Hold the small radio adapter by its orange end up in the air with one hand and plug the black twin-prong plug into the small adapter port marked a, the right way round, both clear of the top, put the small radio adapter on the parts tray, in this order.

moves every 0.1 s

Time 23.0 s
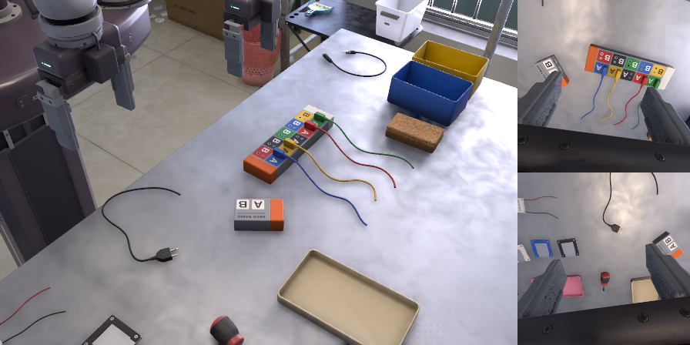C543 R447613386499600501554500584094e400509404 L500626449500600500555500584094e461516472

R499499500 L499499500
L499504497500498500500
L500511491501496501495
L501521481502492503500
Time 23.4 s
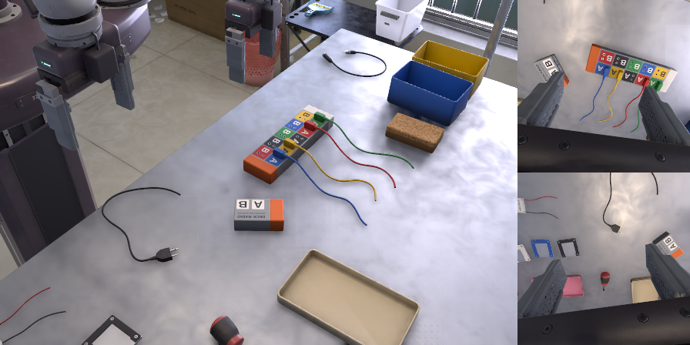C543 R447613387499600501554500584094e400509404 L500629446498600502551499586089e463517470

L502532472502488505496
R500500500 L504540464502486506500
L505543460502484506496
L506544458501483506500
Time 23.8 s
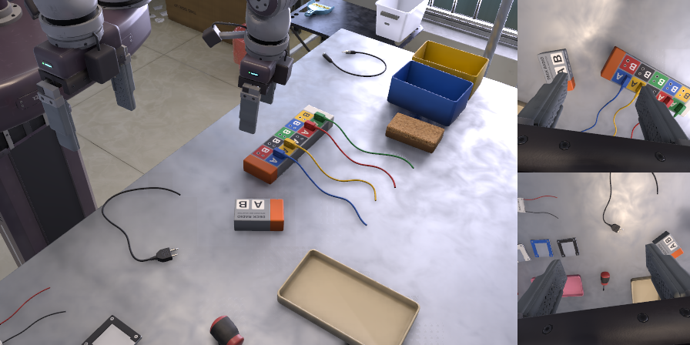C543 R447613386499600501554500584094e400509404 L502646430489599505531499595081e475530456

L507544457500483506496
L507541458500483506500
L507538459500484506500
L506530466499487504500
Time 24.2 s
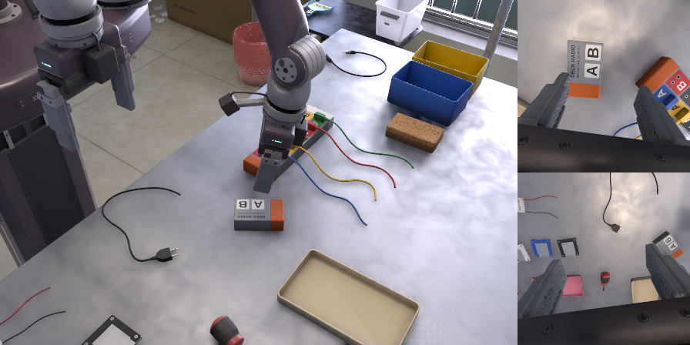C543 R447613386499600500555500584094e400509404 L505663413478598503508498600077e485550442

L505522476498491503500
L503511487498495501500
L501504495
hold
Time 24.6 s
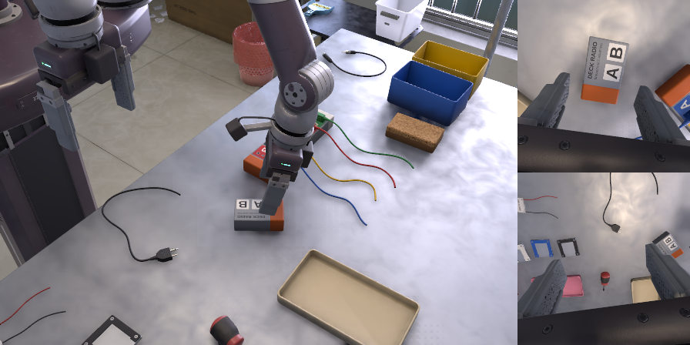C543 R447613386499600501555500584094e400509404 L507668408477597501502500600077e487559438

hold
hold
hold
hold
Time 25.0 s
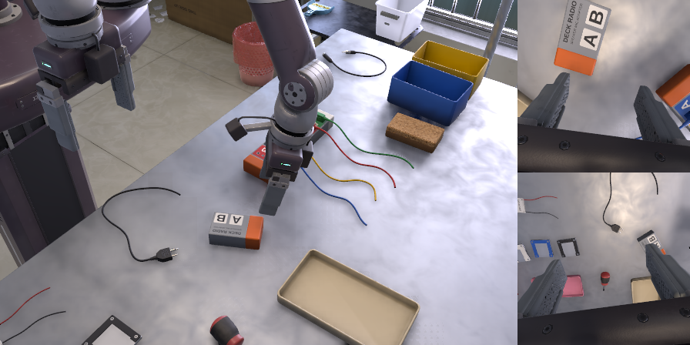C543 R447613386499600501555500584094e400509404 L507668408477597500502500600077e487559438

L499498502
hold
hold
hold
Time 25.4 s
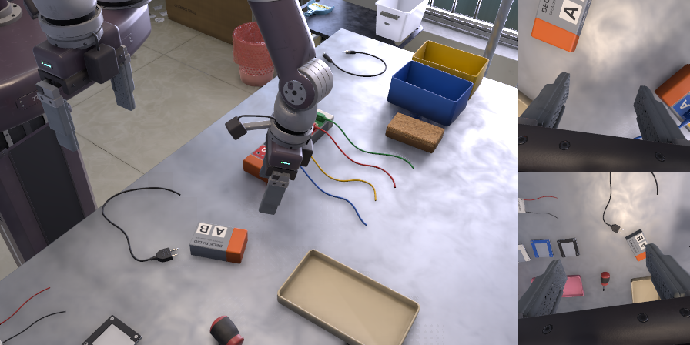C543 R447613386499600501554500584094e400509404 L507668408477597500502500600077e487558438

hold
L492499500500502500500
L484499499500504500500
L474499491500507499500
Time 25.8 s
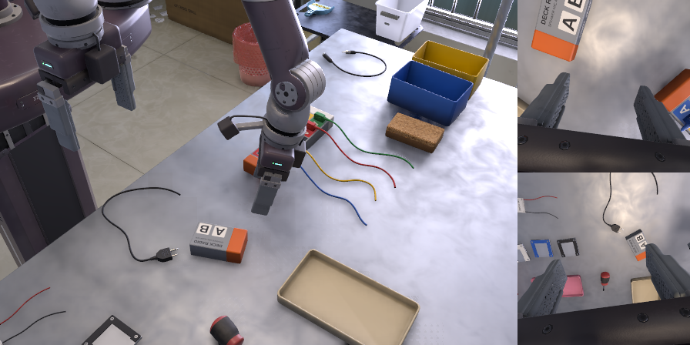C543 R447613386499600501554500584094e400509404 L502668407477597501506500600077e486557437

L469499480500510498500
L472499470500510498500
L478499465500509499500
L486499470499506499500
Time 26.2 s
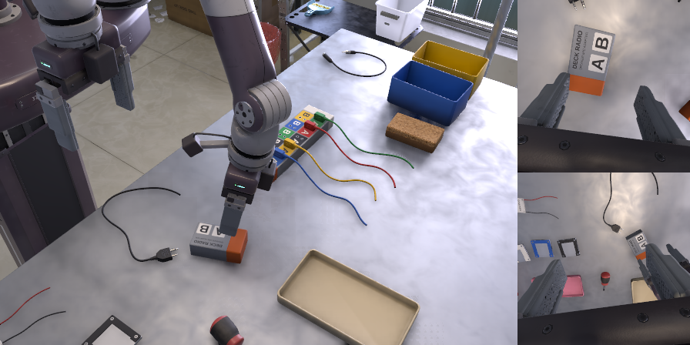C543 R447613386499600501554500584094e400509404 L491668394480598505520499598077e477558430

L493500480499504499500
L497499490
hold
hold
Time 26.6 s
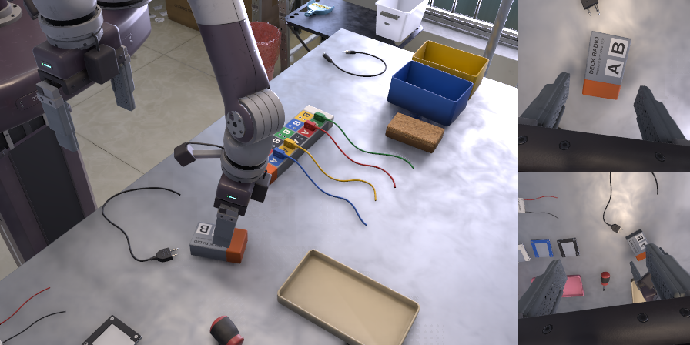C543 R447613386499600501555500584094e400509404 L490668390481598505522500597077e475560427

hold
L499506502500500501495
L499514502500500501491
L498522502
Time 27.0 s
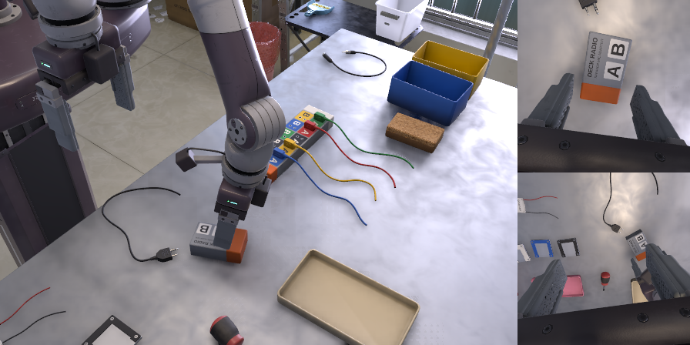C543 R447613386499600501555500584094e400509404 L490672391480598505522500598068e476563426

L497526501
L495525502
L495520502
L496514502
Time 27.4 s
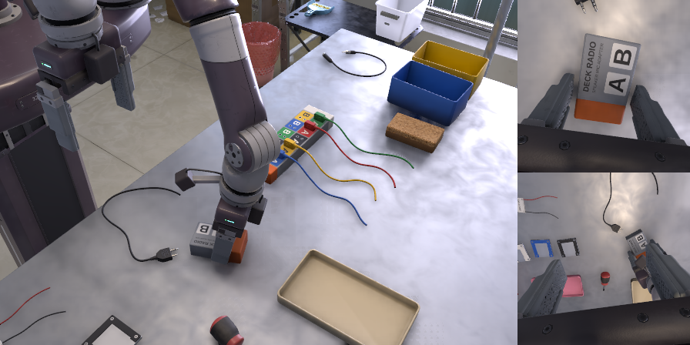C543 R447613386499600501554500584094e400509404 L488682391480598505522500597068e476570424

L498508501
hold
hold
L500499501499500500460
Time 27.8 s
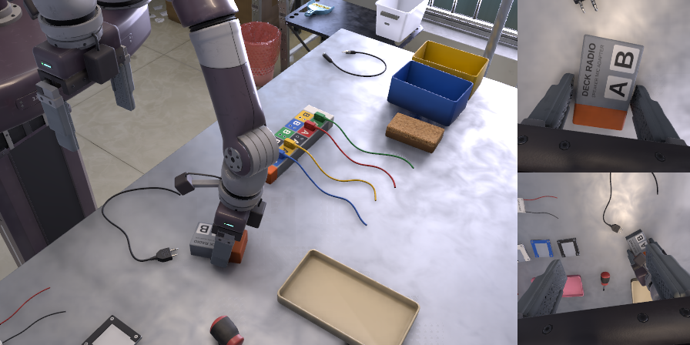C543 R447613386499600501554500584094e400509404 L488684391480598504522500597066e476572424

L499499501499500500460
L499499502500500500460
L500500501500500500490
L500500501500500500490
